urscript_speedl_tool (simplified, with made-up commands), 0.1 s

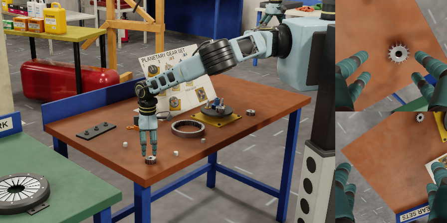R 498 359 1947, 0 100 0, -96 0 -27, 112, tips 19 -66 131, 19 66 131, -19 66 131, -19 -66 131. L -63 666 1335, 1 100 1, 13 1 -99, 66, tips 19 41 131, 19 -41 131, -19 -41 131, -19 41 131. Base. Camera 723, 0 37 93, 100 -1 0

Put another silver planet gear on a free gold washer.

right: speedl(in_tool([0.000, 0.000, 0.000, 0.00, 0.00, 0.00]), a=5)
right: rq_move(0)
right: set_thumb([0.000, 0.000, 0.000])
right: set_index([0.000, 0.000, 0.000])
right: set_middle([0.000, 0.000, 0.000])
right: set_ring([0.000, 0.000, 0.000])
left: speedl(in_tool([-0.024, 0.015, 0.026, 0.00, 0.00, 0.00]), a=5)
left: rq_move(103)
left: set_thumb([0.000, 0.000, 0.000])
left: set_index([0.000, 0.000, 0.000])
left: set_middle([0.000, 0.000, 0.000])
left: set_ring([0.000, 0.000, 0.000])
set_base([0.000, 0.000, 0.00])
